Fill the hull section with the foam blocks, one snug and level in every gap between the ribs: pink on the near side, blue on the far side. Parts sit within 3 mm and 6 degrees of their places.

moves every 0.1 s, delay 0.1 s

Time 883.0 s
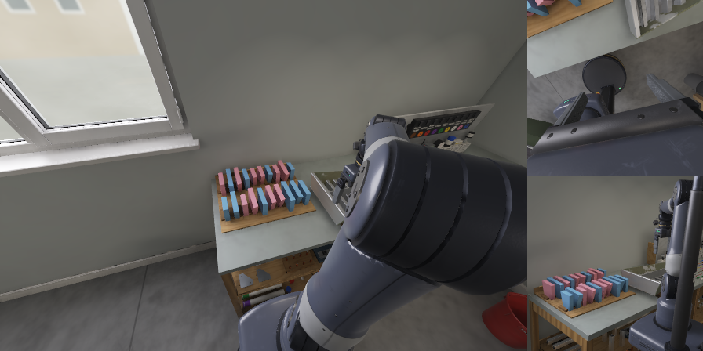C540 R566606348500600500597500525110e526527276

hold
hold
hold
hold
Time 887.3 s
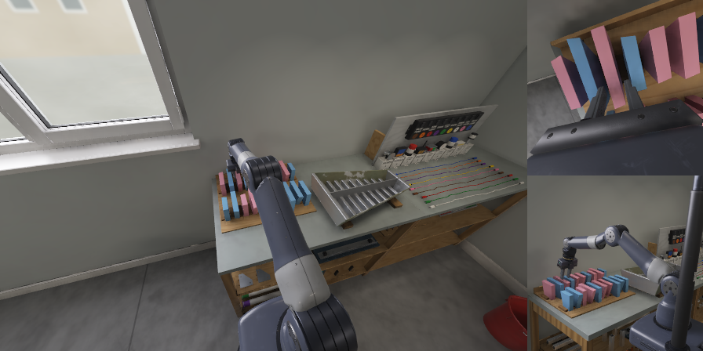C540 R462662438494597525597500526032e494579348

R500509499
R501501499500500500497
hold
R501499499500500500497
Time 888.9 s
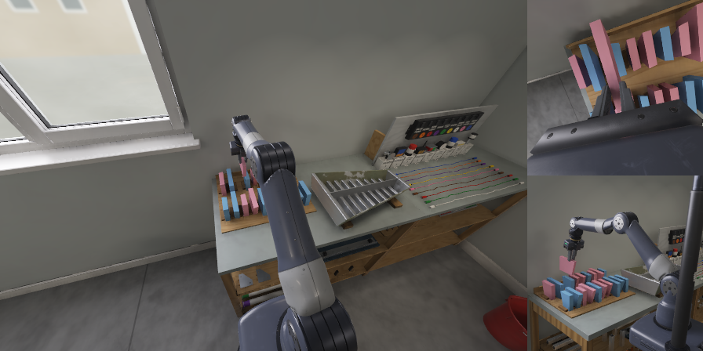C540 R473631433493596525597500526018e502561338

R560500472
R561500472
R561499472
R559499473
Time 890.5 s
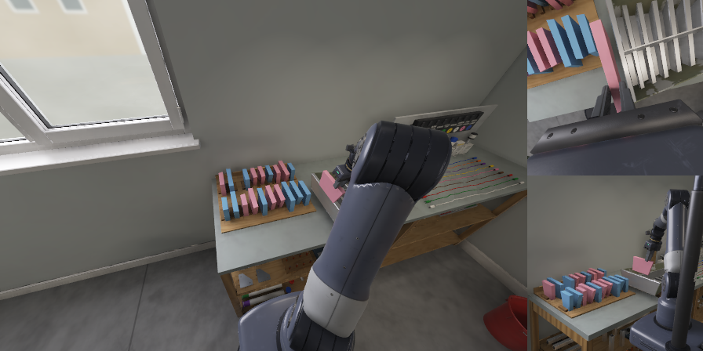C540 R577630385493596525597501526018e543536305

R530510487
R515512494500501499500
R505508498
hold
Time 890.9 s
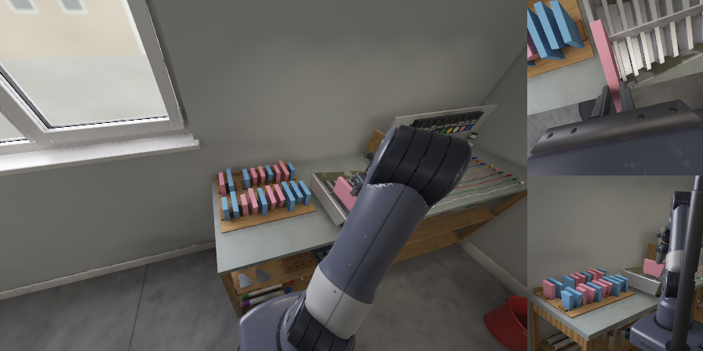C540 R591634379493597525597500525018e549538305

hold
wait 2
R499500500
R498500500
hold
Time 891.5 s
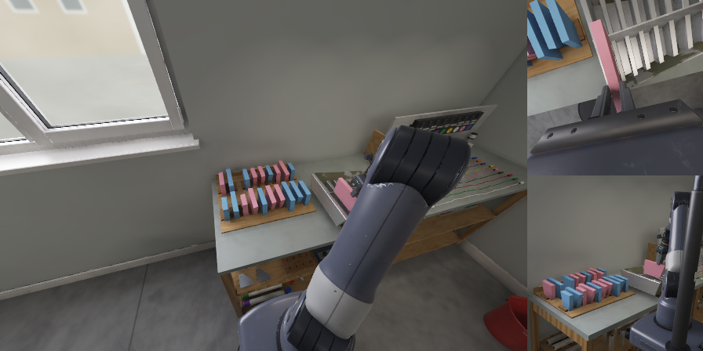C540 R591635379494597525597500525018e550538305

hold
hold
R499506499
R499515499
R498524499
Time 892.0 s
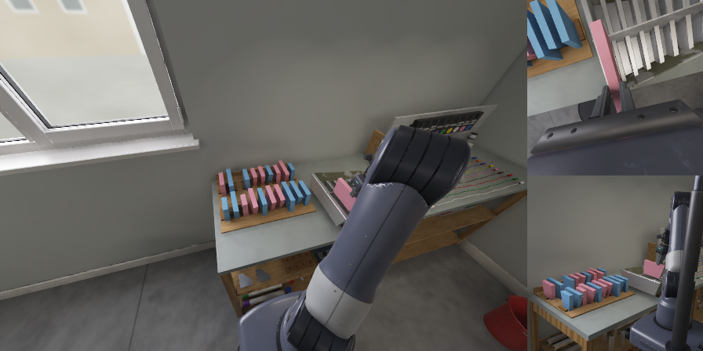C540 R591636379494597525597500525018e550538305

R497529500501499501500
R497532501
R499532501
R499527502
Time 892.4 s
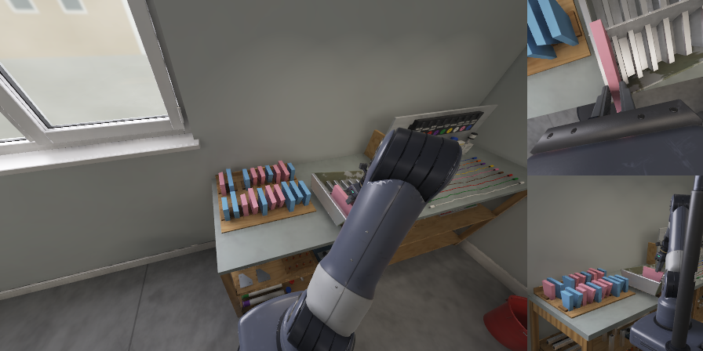C540 R590649379493596526597501526018e553541310

R499522502
R499514501
R499508500500500500513
hold
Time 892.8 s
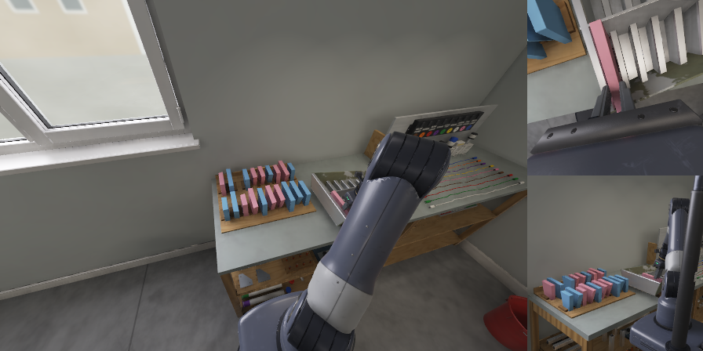C540 R590658380493596526597501526018e556545314

hold
hold
hold
hold
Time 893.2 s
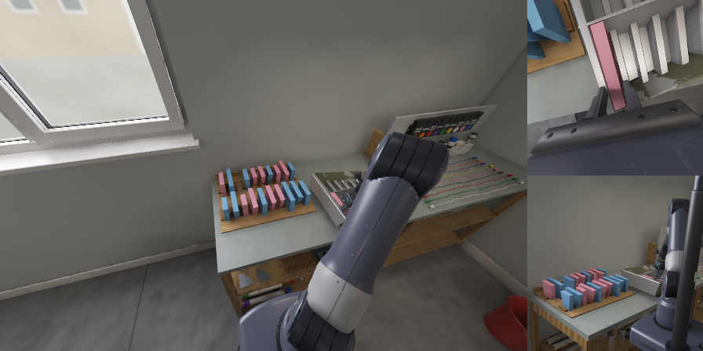C540 R590659380493596526597500526031e556545315

hold
hold
R500491500
R497483501500500500504
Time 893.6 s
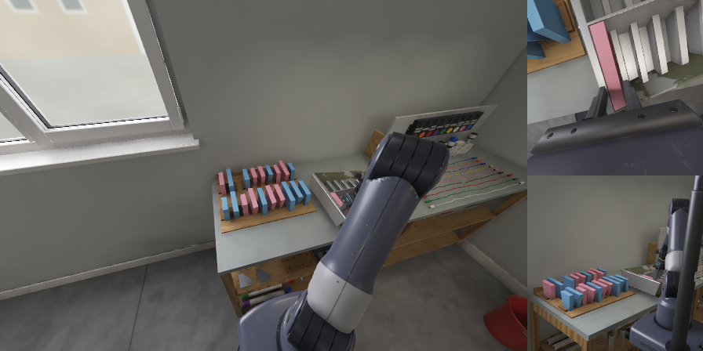C540 R589659380492596526597501526031e556545315

R481483506
R463488512
R449494517
R442498520
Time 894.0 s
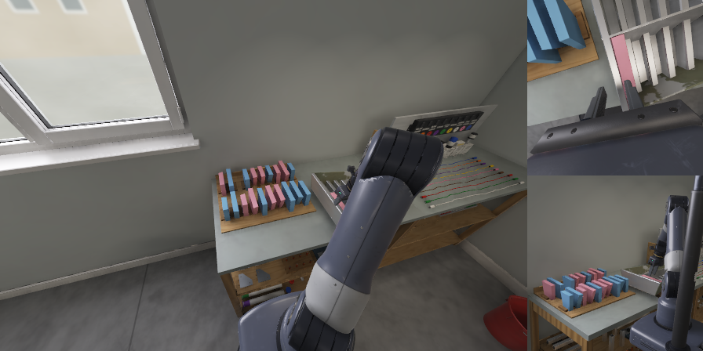C540 R579653385493596526597500526035e550542313

R439499521
R439499521500500500500
R441500521
R440500521
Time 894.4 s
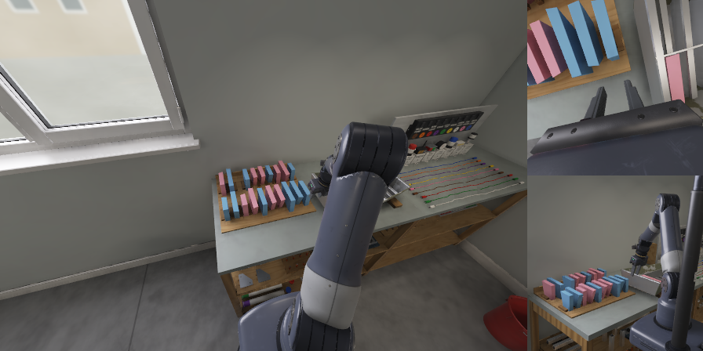C540 R553652394493596526597500526035e539541316

R439500521
R441499520
R440499521
R440500521
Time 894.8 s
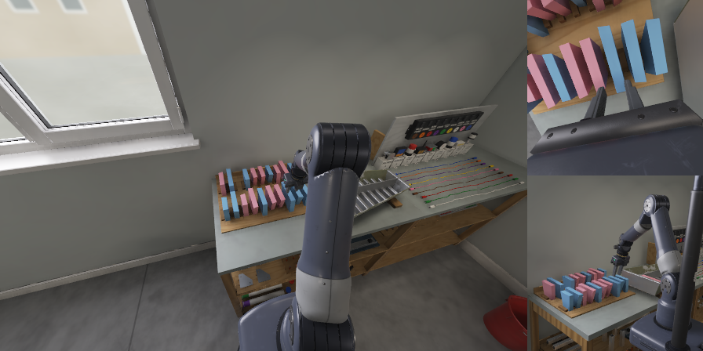C540 R529653402493596526597500526035e528542321

R440500521
R440499520
R440499521
R440499521
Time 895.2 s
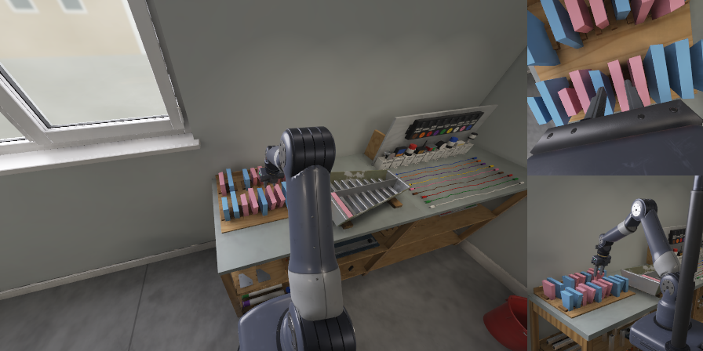C540 R500653413493596526597500526035e516547328

R440499521500500500500
R441499520
R441500520
R443500520
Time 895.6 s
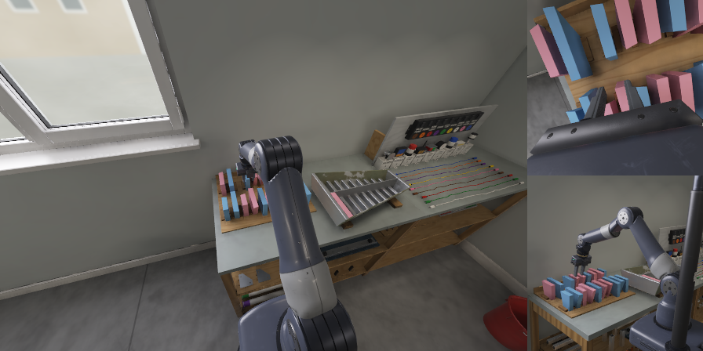C540 R473653423494597525597499526035e503557335

R449505518
R457510515
R474513509
R489512504
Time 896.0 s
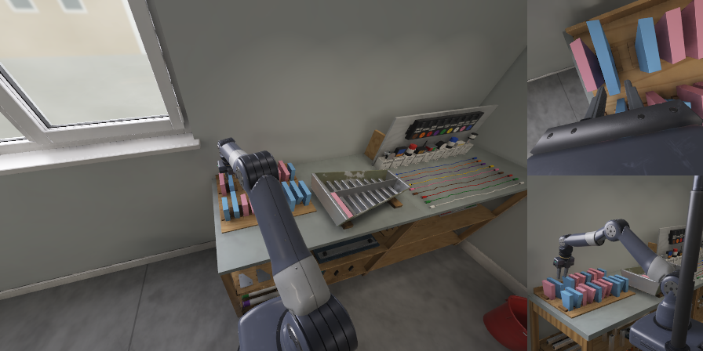C540 R452656431494597525597499526035e491572342

R497507501
hold
hold
hold
hold
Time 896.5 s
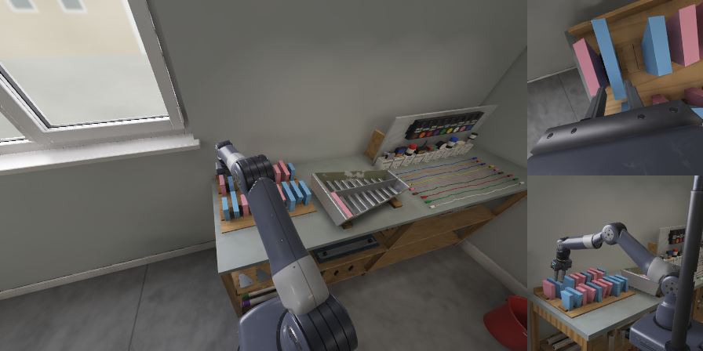C540 R450659431494596526597500526035e489576343

hold
R503498499
hold
R502499499
hold
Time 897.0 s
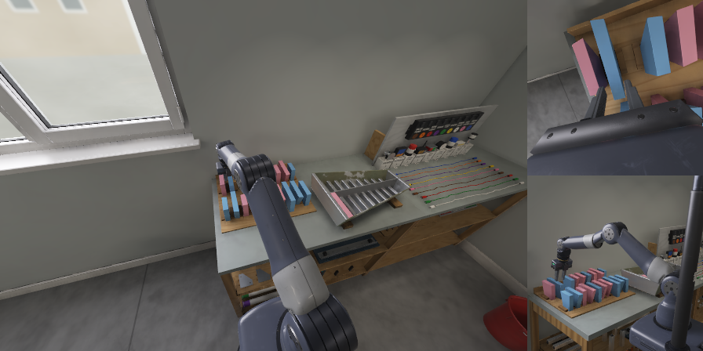C540 R451659431494596526597500526035e489575343

hold
R501506499
R501513499500500500497
R501515499
R501513499500500500497
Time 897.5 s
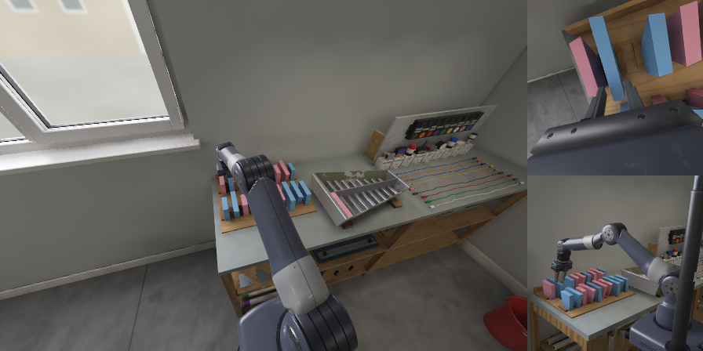C540 R451662431494596526597500526032e489576344

R501507499
R501501499500500500497
hold
R500499499500500500497
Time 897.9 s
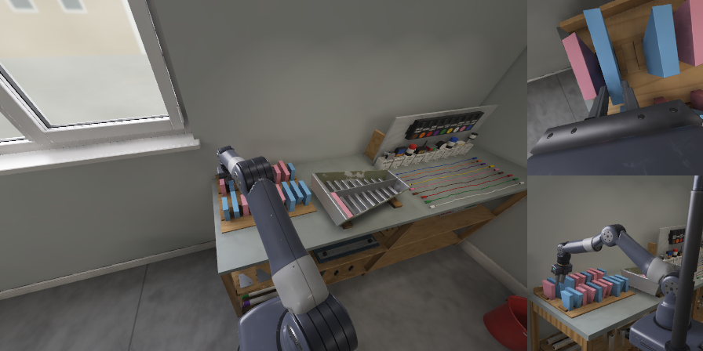C540 R451666431494597525597499526026e489578344

hold
R501498500501500500497
R501490500
R501479499500500501497
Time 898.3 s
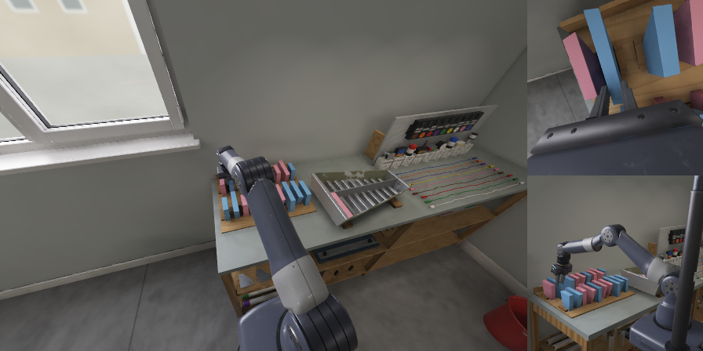C540 R451666431494597525597499526023e488578344

R501463499
R502450499500500500497
R506440498
R514440497
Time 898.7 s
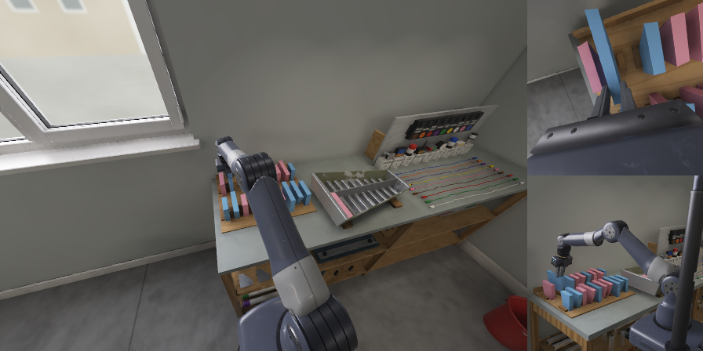C540 R451654431493596526597500526020e490572342

R534454496500500500497
R553473495
R563488494
R566495493
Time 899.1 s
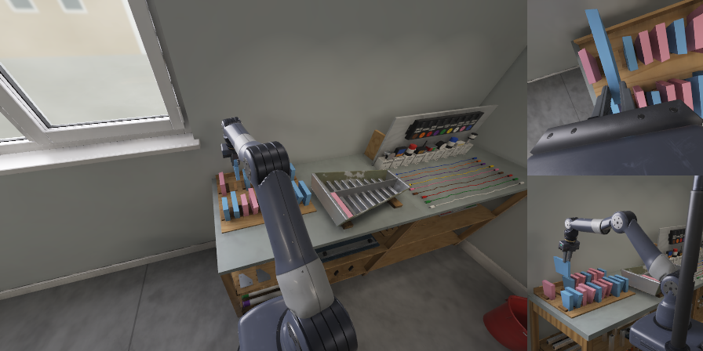C540 R464632430494596526597499526018e498560336

R567499493
R568500493
R566500493
R567499492
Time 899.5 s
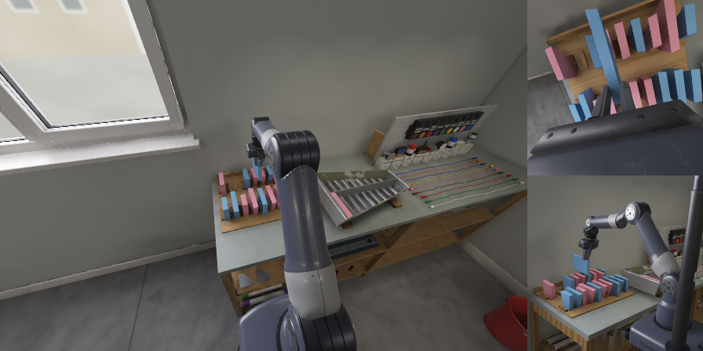C540 R493631427493596526597500526018e512551331

R567499492
R566499492499500500500
R566499493
R565499493
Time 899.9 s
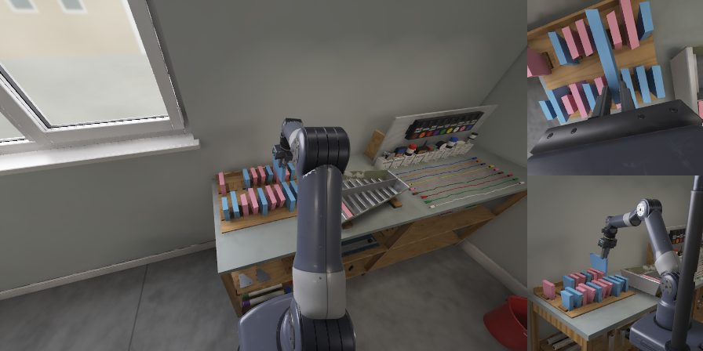C540 R522631424493596525597500526018e525547328

R566499493
R567499493
R567500493
R565500492
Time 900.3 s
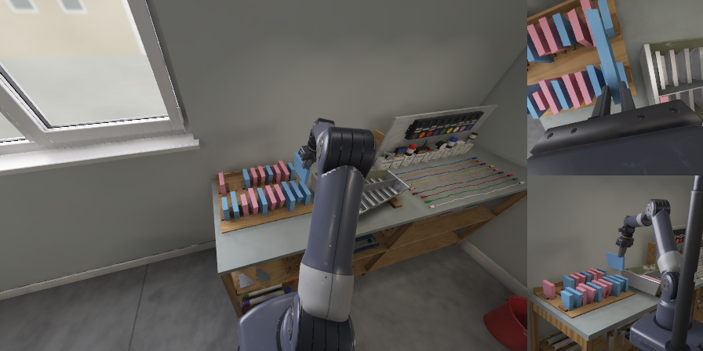C540 R551630421493597525597500526018e537548327

R558502494
R550507494
R532510496
R517511497
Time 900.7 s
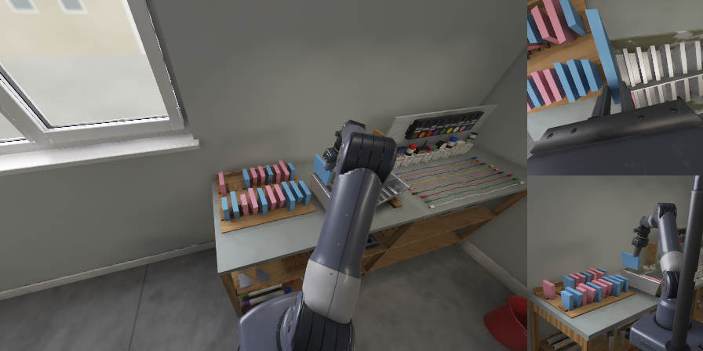C540 R576632418493597525597501526018e548552328

R506507499
hold
hold
hold
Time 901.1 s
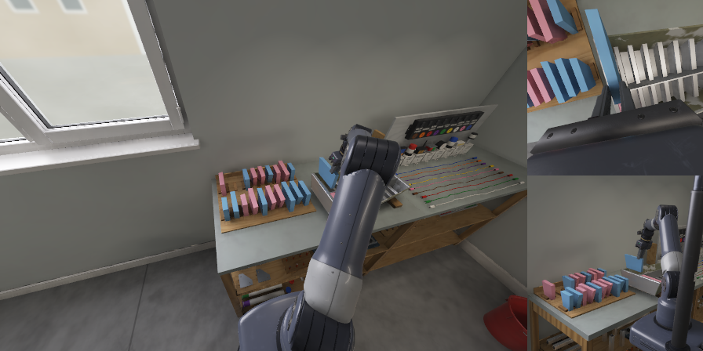C540 R581636418493597525597500526018e551554329

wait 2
R499499499
R498500499
hold
R499499499
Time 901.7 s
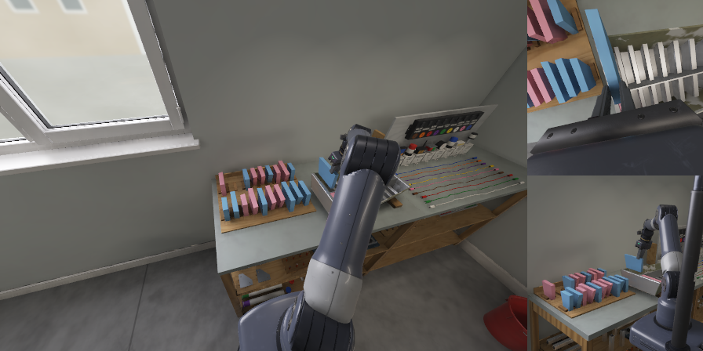C540 R581636418493597525597500526018e550554329

hold
hold
R500506499
R499514498
R499523497
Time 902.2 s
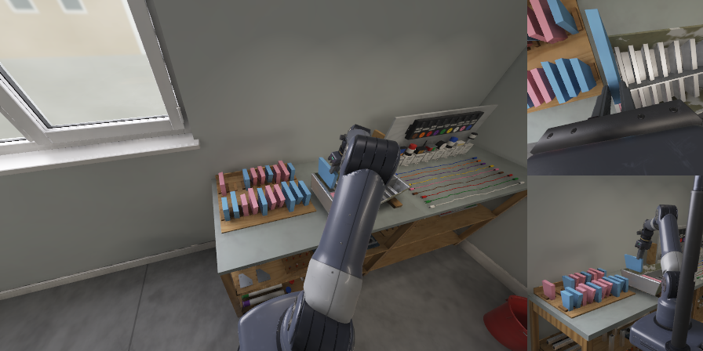C540 R580637418493597525597500526018e550554330

R499529497
R499532497
R500531496
R500526496
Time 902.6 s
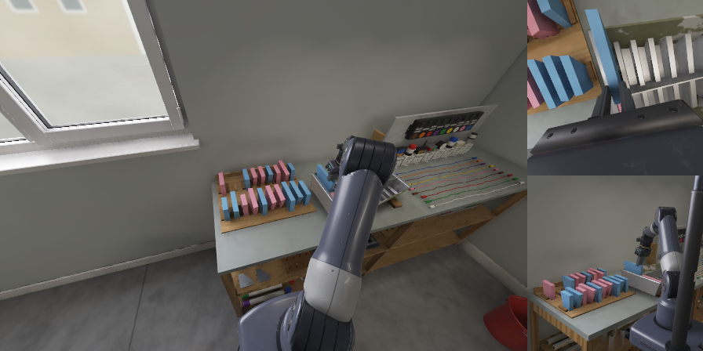C540 R580649417493597525597500526018e552557332

R500522496
R500514497
R501507498500500499513
hold
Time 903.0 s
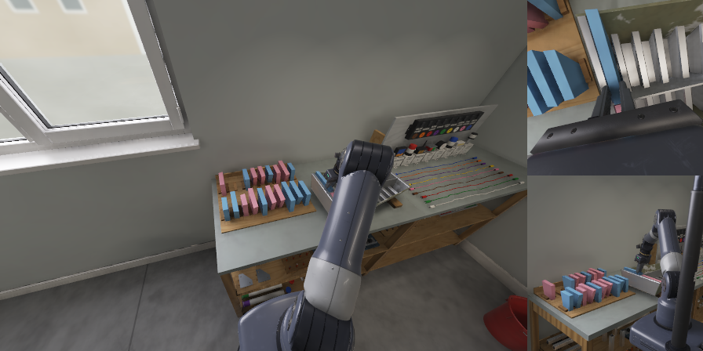C540 R580659415493597525597500526018e553559334

hold
R499499499
hold
hold
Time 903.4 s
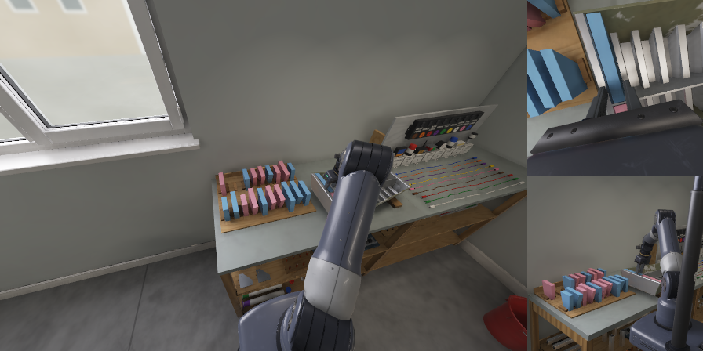C540 R580660415494597525597499526031e553560334

hold
R500491499
R497484499500500500504
R483483497499500500500
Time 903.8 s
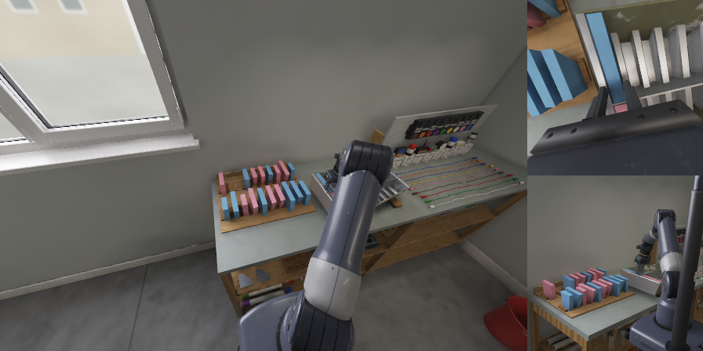C540 R580658415494597525597500526031e553559334

R466486495498500500500
R452492494497500499500
R444497493496500499500
R440499492495500499500
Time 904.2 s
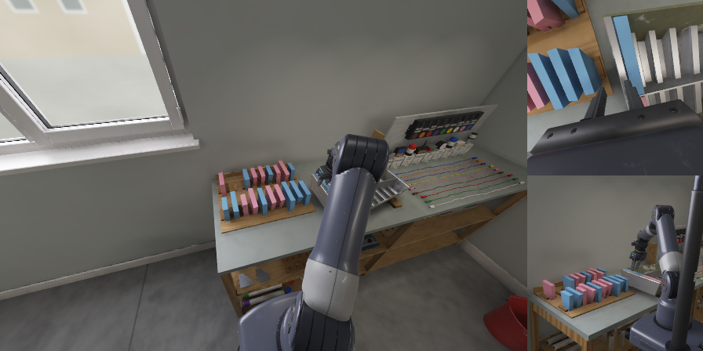C540 R567653414495597522597500526035e545554331

R438499492495500499500
R440500492496500499500
R440500492496500499500
R441499492495500499500
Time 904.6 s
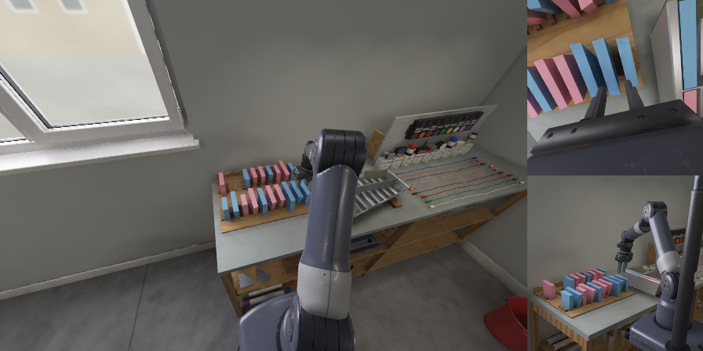C540 R544653412496599516597499526035e532550331

R440500492495500499500
R440500493495500499500
R440500492495500500500
R440499492496500500500
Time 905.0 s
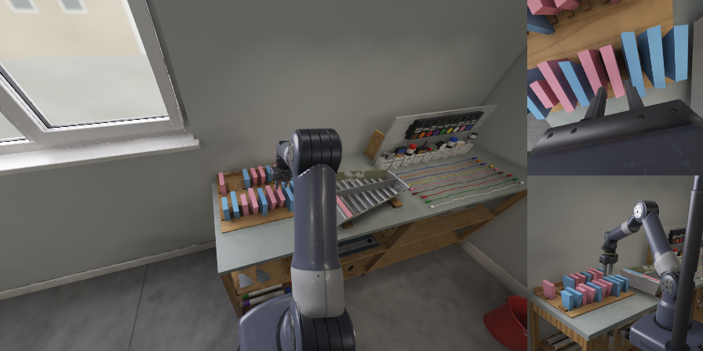C540 R514653408499600508597499526035e520550331

R441500492496500499500
R449505494497500499500
R460511495498500500500
R475513496
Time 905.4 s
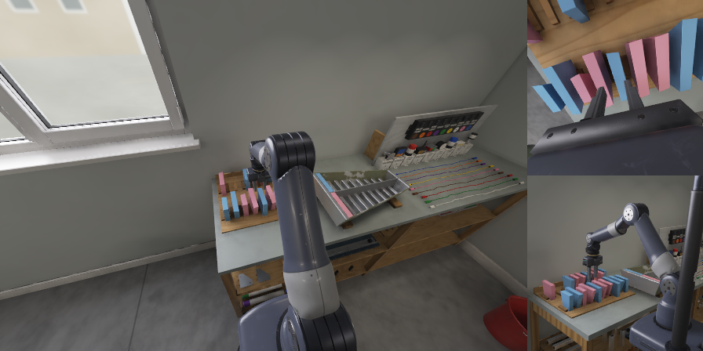C540 R491653406500600503597499526035e507553333

R489512498
R497507499
R500502499
hold
